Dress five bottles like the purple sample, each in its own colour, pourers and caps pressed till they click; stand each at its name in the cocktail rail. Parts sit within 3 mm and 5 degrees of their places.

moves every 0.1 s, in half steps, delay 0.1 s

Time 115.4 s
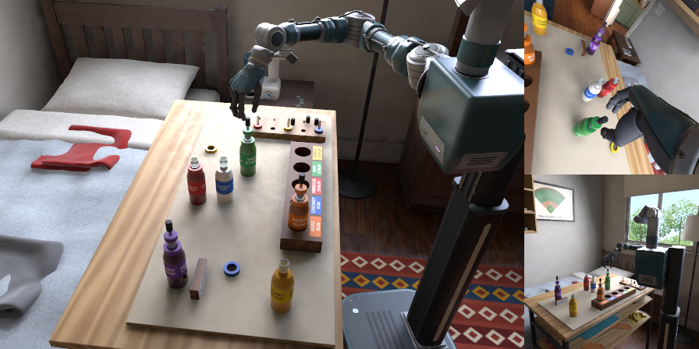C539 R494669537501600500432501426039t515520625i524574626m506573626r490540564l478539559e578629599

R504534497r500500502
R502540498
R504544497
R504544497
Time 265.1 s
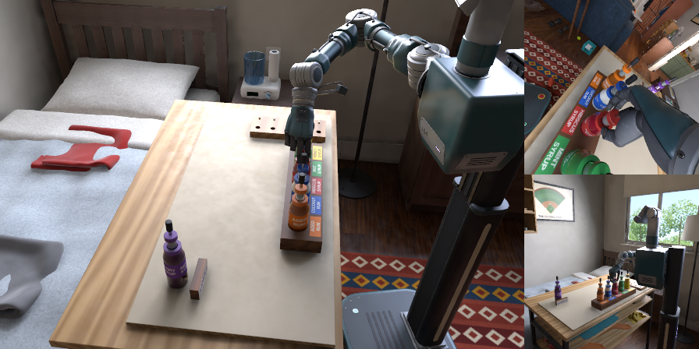C539 R535685510501600499487499401037t515521624i524572625m506573625r490540563l478539558e582628600

R502448498r500500502
R504426497r500500502
R504412497r500500502l501500501
R504408499t500496501i500503501m500503501
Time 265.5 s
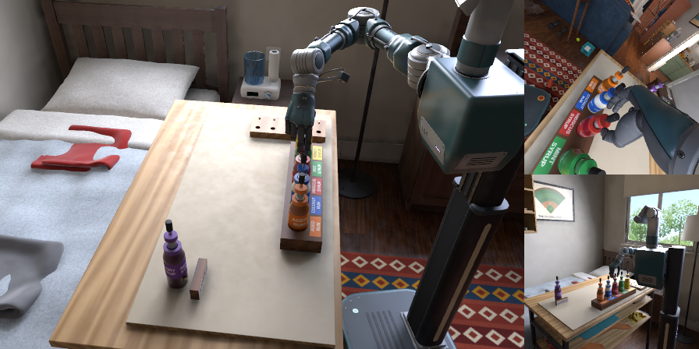C539 R535672510500600499487499401039t515520624i524574625m506574625r490540565l478539559e582626600

R506404513t500490501i500509501m500509501
R514406526t500486500i500514500m500514500
R523426547t500488500
R529450558
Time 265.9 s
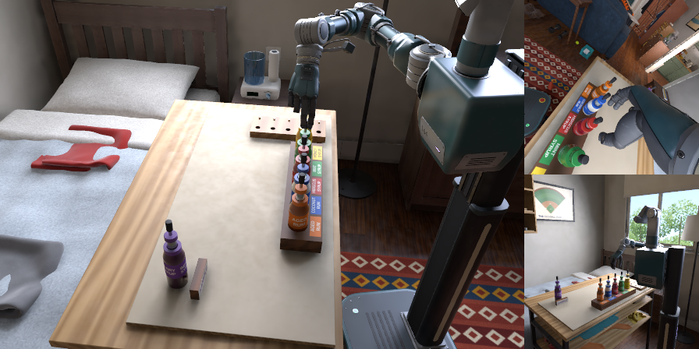C539 R538653515500600499487499401065t515507624i524587626m506587625r490540566l479539560e587623602

R524472553m500502500
R517486534
R508498515
hold
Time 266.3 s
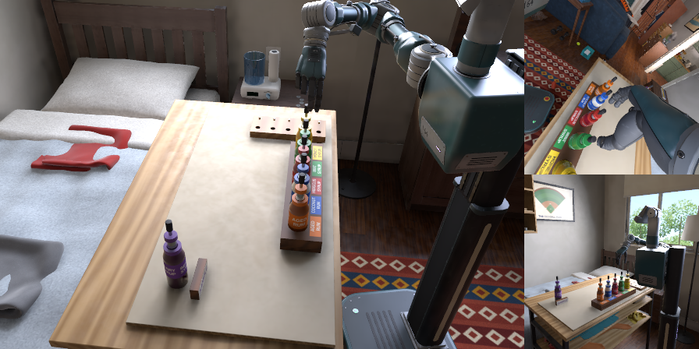C539 R541649524500600499487499401070t515504624i524589625m506589625r490540566l479539560e596622604

R502502498
hold
hold
hold
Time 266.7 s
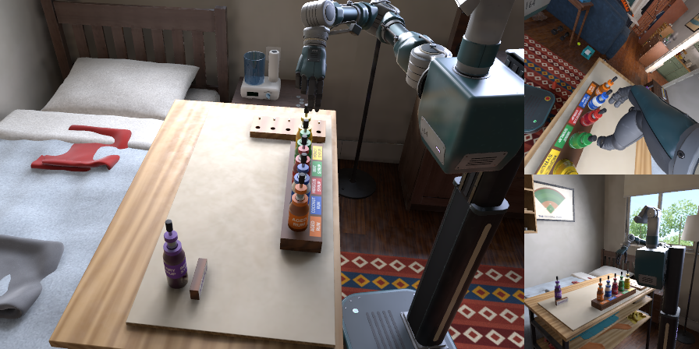C539 R541649524501600499487500401070t515504624i524589625m506589625r490540566l479539560e595622604

hold
hold
hold
hold
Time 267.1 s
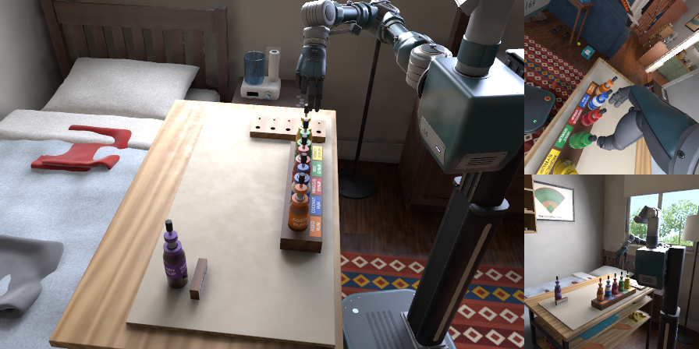C539 R541649524501600499487500401070t515504624i524589625m506589625r490540566l479539560e595622604

hold
hold
hold
hold
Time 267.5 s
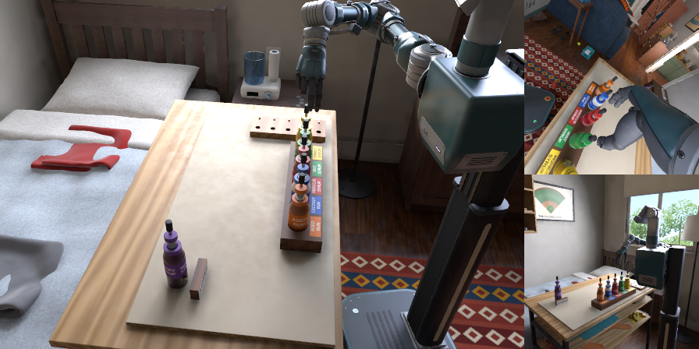C539 R541649524501600499487500401070t515504624i524589625m506589625r490540566l479539560e595622604

done
